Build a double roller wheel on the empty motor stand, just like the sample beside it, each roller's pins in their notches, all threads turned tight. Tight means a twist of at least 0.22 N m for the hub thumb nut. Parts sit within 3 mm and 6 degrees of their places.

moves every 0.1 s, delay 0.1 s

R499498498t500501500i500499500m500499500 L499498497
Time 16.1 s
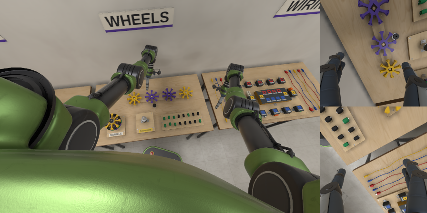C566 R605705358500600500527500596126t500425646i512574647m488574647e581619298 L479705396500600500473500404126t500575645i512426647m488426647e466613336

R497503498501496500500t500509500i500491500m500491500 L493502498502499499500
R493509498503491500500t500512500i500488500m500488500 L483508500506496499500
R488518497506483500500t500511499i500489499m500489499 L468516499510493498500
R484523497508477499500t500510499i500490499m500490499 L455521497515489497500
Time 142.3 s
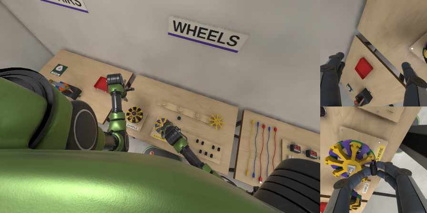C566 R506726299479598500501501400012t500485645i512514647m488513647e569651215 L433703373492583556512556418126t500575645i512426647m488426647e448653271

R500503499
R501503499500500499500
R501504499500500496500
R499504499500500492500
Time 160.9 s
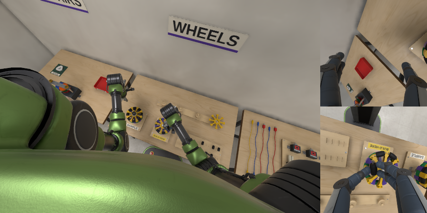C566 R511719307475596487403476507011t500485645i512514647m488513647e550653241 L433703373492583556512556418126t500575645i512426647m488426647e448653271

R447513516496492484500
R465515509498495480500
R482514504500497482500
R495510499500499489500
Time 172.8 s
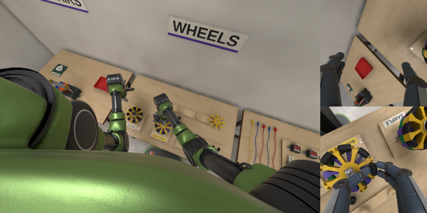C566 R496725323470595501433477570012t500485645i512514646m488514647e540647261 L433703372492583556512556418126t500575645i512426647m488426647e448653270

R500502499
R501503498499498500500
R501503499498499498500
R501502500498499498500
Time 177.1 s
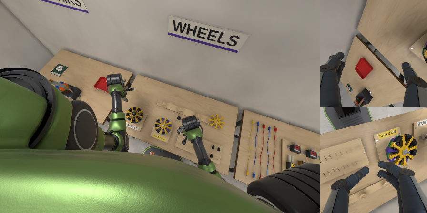C566 R540715294476596515419471551020t500481645i512518647m488518647e561651212 L433703373492583556512556418126t500575645i512426647m488426647e448653271

R557525462490494481500
R555530464490494480500
R554534464492494483500
R554537464494493488500
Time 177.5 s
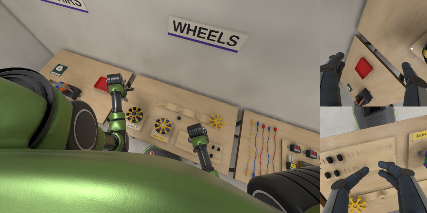C566 R560724281495600502412495546020t500481645i512518647m488518647e560649204 L433703373492583556512556418126t500575645i512426647m488426647e448653271

R554537464496493492500
R553536465498494494500
R544534470499495495500
R530532479500496497500
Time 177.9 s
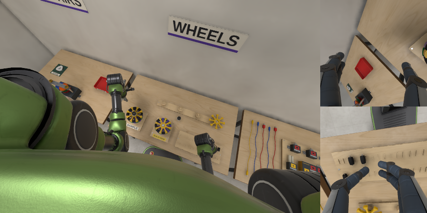C566 R579737269504600498408505540020t500481645i512518647m488518647e553647199 L433703373492583556512556418126t500575645i512426647m488426647e448653271

R516525488
R507514494
R503505498
R501501499500500499500
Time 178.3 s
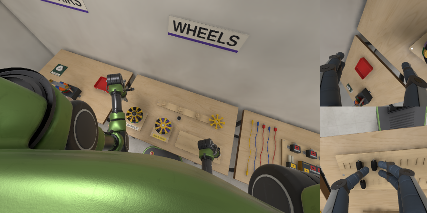C566 R585745264506600498407506537020t500481645i512518647m488518647e547647199 L433703373492583556512556418126t500575645i512426647m488426647e448653271

hold
hold
R500506500t500497501i500502500m500503500
R500511501
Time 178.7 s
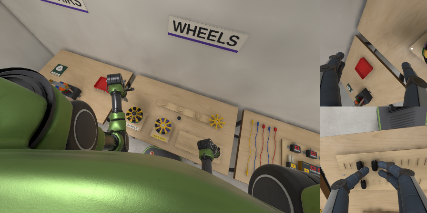C566 R585745264506600498407507537020t500481645i512518647m488518647e548647200 L433703373492583556512556418126t500575645i512426647m488426647e448653271

R500515502t500498500m500502500
R500514501
R500509500
R500504499
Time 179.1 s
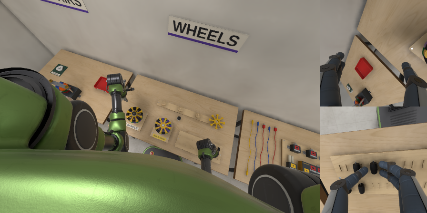C566 R585750265506600497407507537024t500479645i512520647m488520647e548648202 L433703373492583556512556418126t500575645i512426647m488426647e448653271

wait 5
R500500500
hold
hold
Rt500504500i500494500m500495500
hold
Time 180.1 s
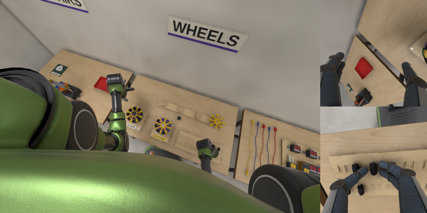C566 R585750265506600498407507537025t500479645i512520647m488520647e549648203 L433703373492583556512556418126t500575645i512426647m488426647e448653271

Rt500504500i500494500m500495500
Rt500504501i500494500m500494500
Rt500504501i500494500m500495500
Rt500499500i500499500m500497500
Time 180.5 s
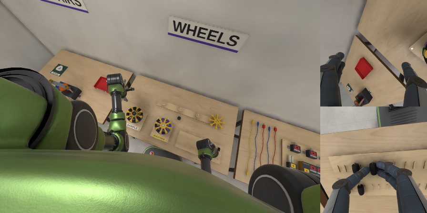C566 R585750265506600498407507537014t500483646i512514647m488515647e549648203 L433703373492583556512556418126t500575645i512426647m488426647e448653271

Rt500504498i500496498m500498499
Rt500508496i500494497m500496497
Rt500510496i500493497m500494497
hold
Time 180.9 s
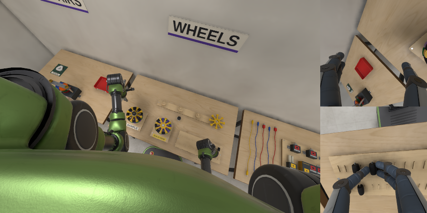C566 R585750265506600498407507537012t500484646i512512647m488513647e549648203 L433703373492583556512556418126t500575645i512426647m488426647e448653271

R498493501500501500500
R495482503500502500500
R485474511500506501500
R469473524499513503500
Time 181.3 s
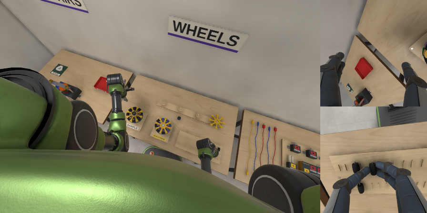C566 R585748265506600497408507538012t500484645i512513647m488513646e549648202 L433703373492583556512556418126t500575645i512426647m488426647e448653271

R455475535499520505500
R447477542499523507500
R445478543501524511500
R444478543506524516500
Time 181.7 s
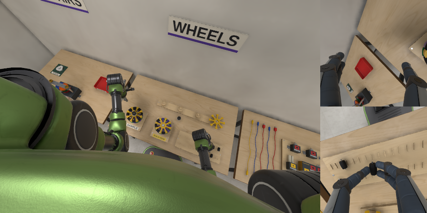C566 R572739276502600496417503555012t500484645i512513647m488513646e555650209 L433703373492583556512556418126t500575645i512426647m488426647e448653271

R444478542510524518500
R444477541511524517500
R444478541510524515500
R444478543509524513500
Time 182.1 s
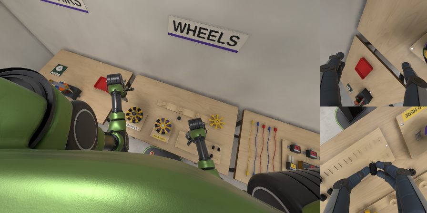C566 R552732291484598508437484576012t500484645i512513647m488513646e557652217 L433703373492583555512556418126t500575645i512426647m488426647e448653270

R444480544507524510500
R443481544505524508500
R442485545502524506500
R441489544500524506500
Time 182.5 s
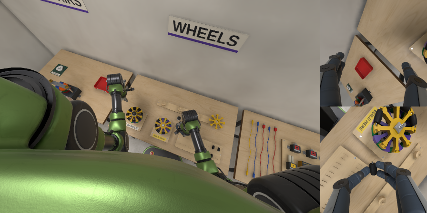C566 R532724307477595522464470588012t500484645i512513647m488513646e557653227 L433703373492583556512556418126t500575645i512426647m488426647e448653271

R442494544495523505500
R446499541490522504500
R458504534486518503500
R475510521484511502500
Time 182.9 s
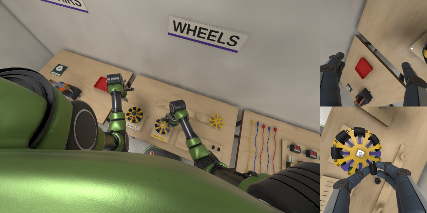C566 R512722322479595524491473596012t500484645i512513647m488513646e551652245 L433703373492583556512556418126t500575645i512426647m488426647e448653271

R490510509487505501500
R498506502
hold
hold
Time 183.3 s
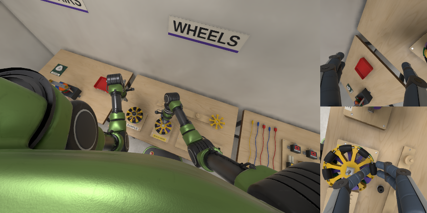C566 R505725327480597511501489599012t500484645i512513647m488513646e546648259 L433704372492583555512556418126t500575645i512426647m488426647e448653270

hold
hold
R501501499
R501502499499501501500
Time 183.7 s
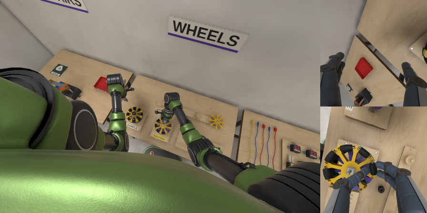C566 R505725327479597511501489599012t500484645i512513647m488513646e545648260 L433703372492583556512556418126t500575645i512426647m488426647e448653271

R502503498
R501503498500501501500
R502503498
R502503499
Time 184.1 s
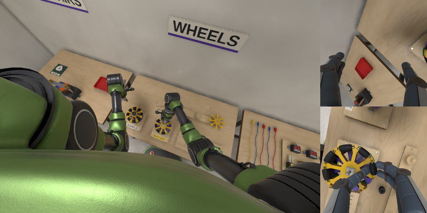C566 R506726327479597510502490599012t500484645i512513647m488513646e546648260 L433703372492583555512556418126t500575645i512426647m488426647e448653270

R502503499500500498500
R500503499500500494500
R498503499500500491500
R497503499500500489500
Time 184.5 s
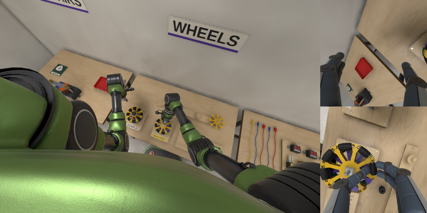C566 R506728327481598510502490599012t500484645i512513647m488513646e545648260 L433703372492583556512556418126t500575645i512426647m488426647e448653270

R498502499500500488500
R498503498500500488500
R499502499500500491500
R499501499
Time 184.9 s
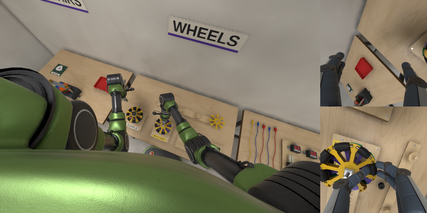C566 R505729327495599510501490599012t500484645i512513647m488513646e542647263 L433703372492583555512556418126t500575645i512426647m488426647e448653270

hold
hold
hold
hold
R501500498
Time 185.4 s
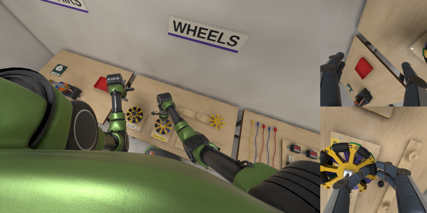C566 R505729327499599510500490599012t500484645i512513647m488513646e540646264 L433703372492583555512556418126t500575645i512426647m488426647e448653270

hold
Ri500492497
hold
R501500498
hold
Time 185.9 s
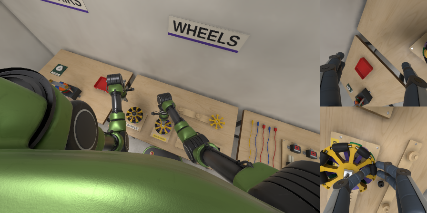C566 R505729327499599510500490599012t500485645i512513647m488513646e541646264 L433703372492583555512556418126t500575645i512426647m488426647e448653270

hold
hold
R501499499500501499500
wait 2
R501499499501501500500
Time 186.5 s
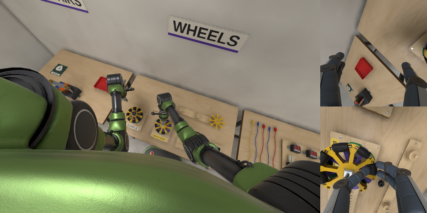C566 R505729327500599510501490599012t500485645i512513647m488513646e541646264 L433703372492583555512556418126t500575645i512426647m488426647e448653270

hold
hold
hold
hold
hold
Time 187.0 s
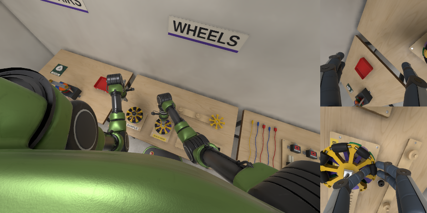C566 R505729327500599511502489599012t500485645i512513647m488513646e541646263 L433703372492583555512556418126t500575645i512426647m488426647e448653270

R501498499
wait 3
Rt500506498i500494498m500496499
Rt500502499i500498499m500498499
Rt500499500i500501500m500501500
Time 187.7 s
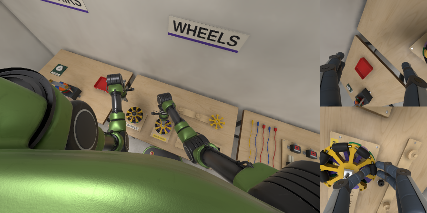C566 R505729327500599511502489599012t500484645i512513647m488513646e541646263 L433703372492583555512556418126t500575645i512426647m488426647e448653270

Rt500498500i500502500m500502500
Rt500497500i500503500m500503500
hold
Rt500499500i500504500m500502500
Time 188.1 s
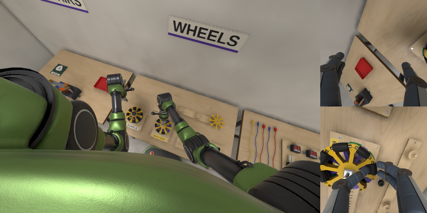C566 R505729327500599511502489599016t500482645i512515647m488515647e541646263 L433703372492583556512556418126t500575645i512426647m488426647e448653270

Rm500502500
R500498499i500502500
R501491498504500500500
R504483495508502500500
